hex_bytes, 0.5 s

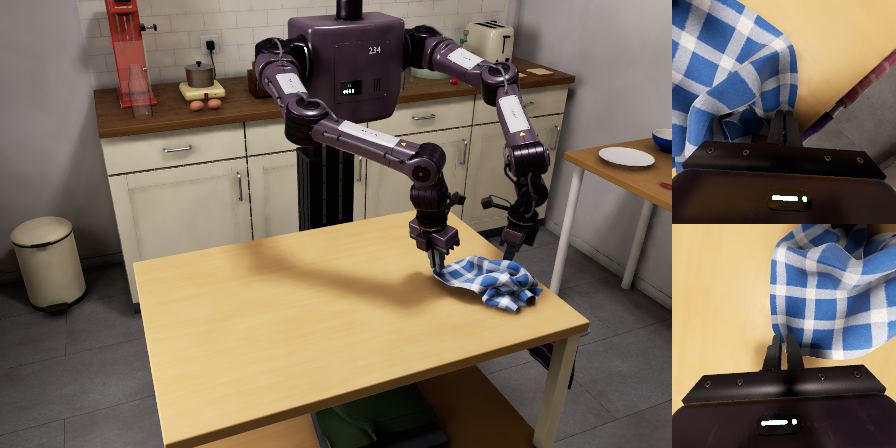R 241 736 1186, 19 96 18, 67 1 -74, 7. L 421 762 1230, -12 99 7, 50 0 86, 2. Base. Camera 1597, 0 47 88, 100 0 0

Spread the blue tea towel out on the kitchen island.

7FF7FA7537FB80081CFCD83680672F81E822791FC2800800800
